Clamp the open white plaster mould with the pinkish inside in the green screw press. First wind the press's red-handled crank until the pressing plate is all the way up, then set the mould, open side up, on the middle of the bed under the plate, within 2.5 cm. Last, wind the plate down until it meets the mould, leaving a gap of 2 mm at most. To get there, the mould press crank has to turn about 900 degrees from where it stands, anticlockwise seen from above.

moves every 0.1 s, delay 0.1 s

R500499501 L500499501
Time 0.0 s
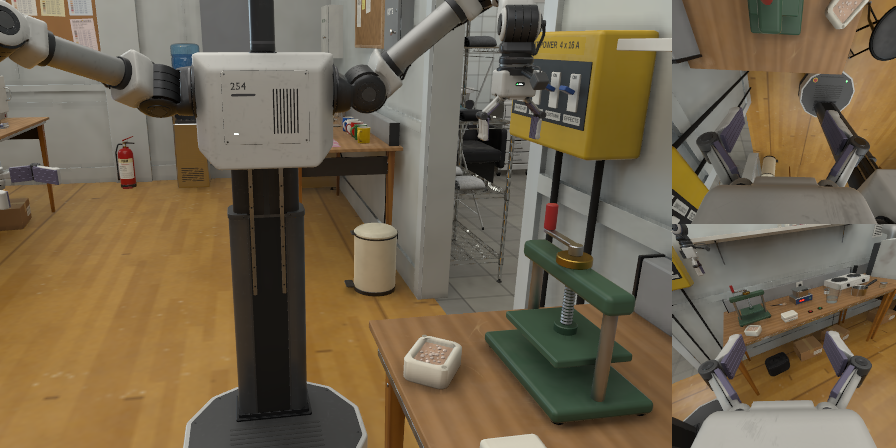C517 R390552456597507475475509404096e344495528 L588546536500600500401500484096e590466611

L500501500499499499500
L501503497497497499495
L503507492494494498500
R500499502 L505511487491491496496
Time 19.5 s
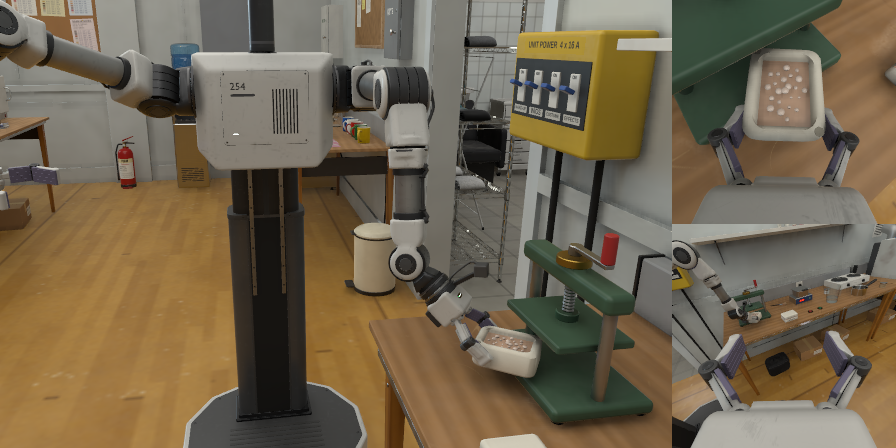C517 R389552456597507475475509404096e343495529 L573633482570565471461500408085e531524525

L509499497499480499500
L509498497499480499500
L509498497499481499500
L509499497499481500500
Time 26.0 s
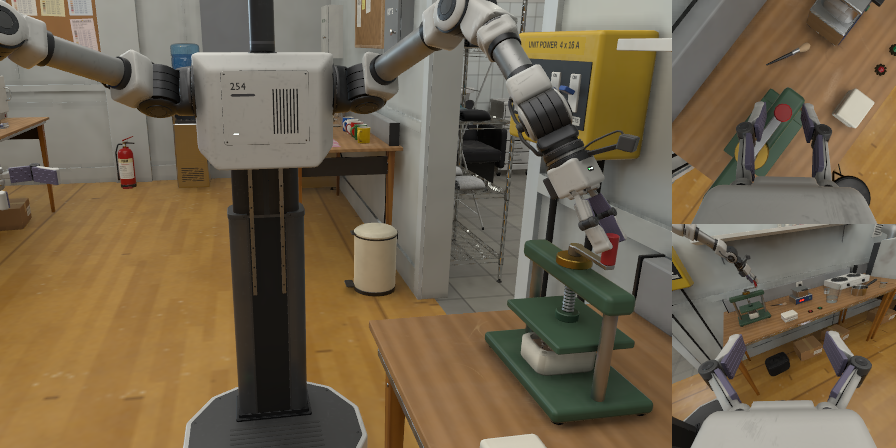C517 R390552456597507475475509404096e343495529 L608575460540582459428500431046e564487546

hold
hold
hold
L500499502500500500460
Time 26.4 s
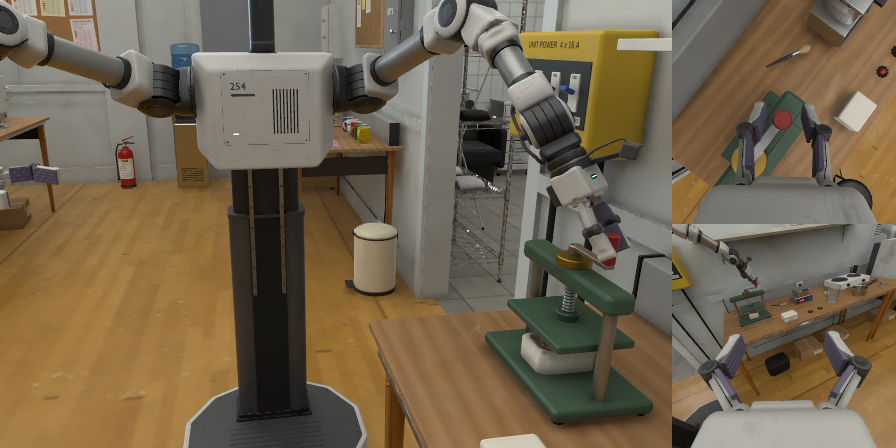C517 R389552456597507475475509404096e343495529 L608576460541581458428500431046e564488546

L500500501500500500460
L500500502500500500460
L500500502500500500476
hold
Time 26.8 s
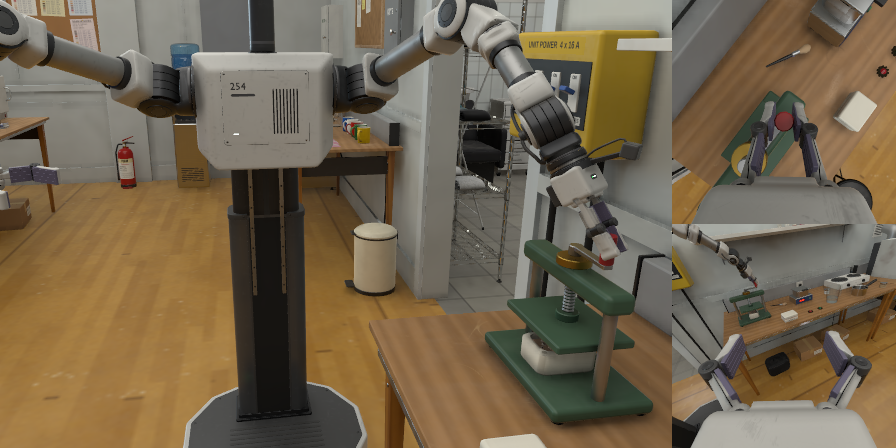C517 R390552456597507475475509404096e343495529 L608576459541581458428500430021e564489546

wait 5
L501500503
hold
hold
L490500501
L477500501
L460500508
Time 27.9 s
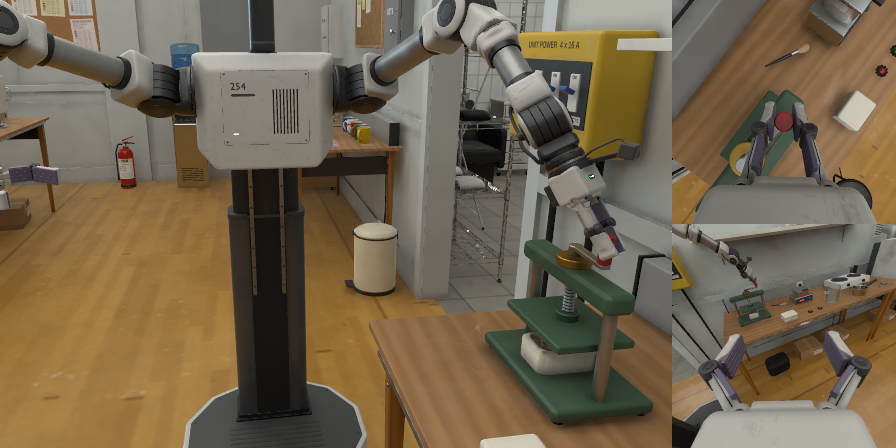C517 R390552456597507475475509404096e343495529 L604576459541581458428500431021e562487545

L450500517
L449500531
L456500542
L470500552
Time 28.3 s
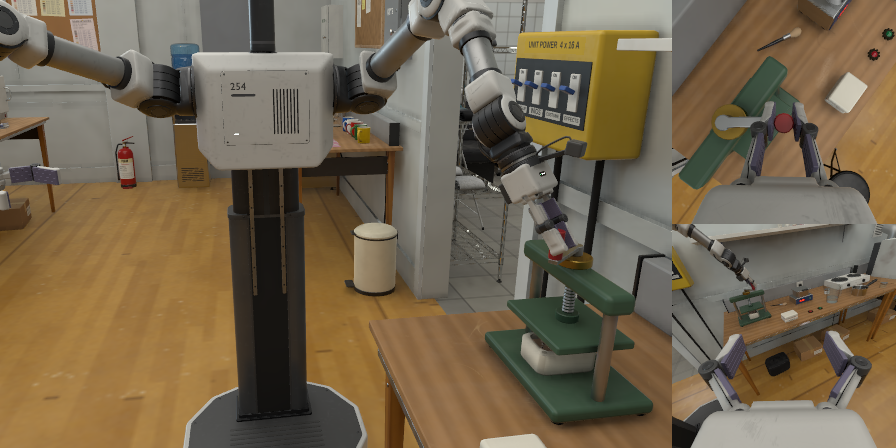C517 R390552456597507476475509404096e343495529 L588576467541581458428501431021e555479546

R501499501 L482500557
L497500560
L510500559
R500498503 L526500555
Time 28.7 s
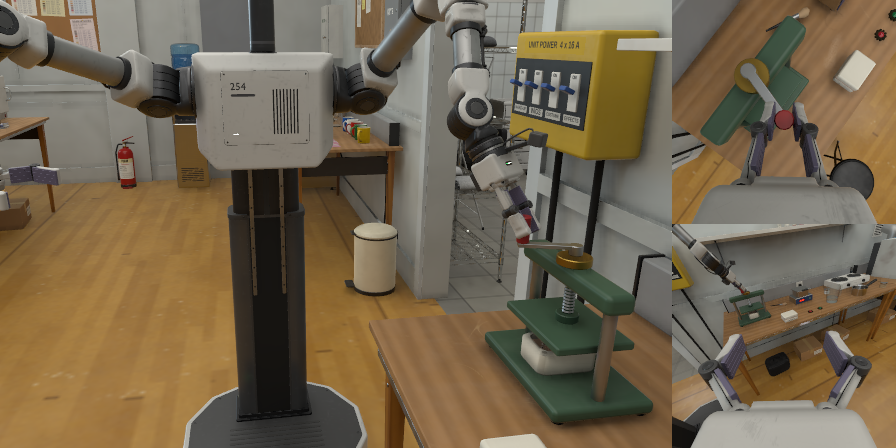C517 R389552455597507475475509404096e343495529 L584576491540581457427500432022e563467561

L539500546
R502498503 L551500533501498500500
L557501519
L560501503
